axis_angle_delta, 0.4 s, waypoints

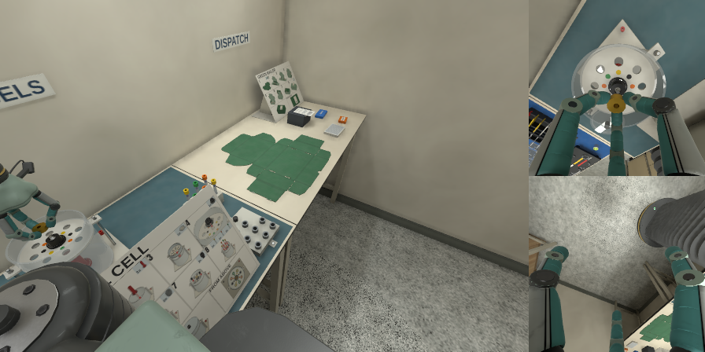R 309 -460 1300, 0 0 -100, 0 100 0, 142, tips 0 -82 147, 71 41 147, -71 41 147. L 72 679 1067, -1 1 -100, 97 -26 -1, 21, tips 0 18 146, 17 -10 146, -16 -9 146. Base. Head 33 40. Camera 93 46 1502, 64 41 -65, 54 -84 0

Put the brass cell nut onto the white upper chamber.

right position: 0.0 0.0 0.0
left position: 0.1 -0.1 0.0; rotation: 0.00 0.00 1.00 49.9; gripper: 0.7; thumb: 0.0 -1.2 -0.6; index: -1.7 1.0 -1.0; middle: 1.6 0.9 -0.9
base: 0.0 0.0 0.0
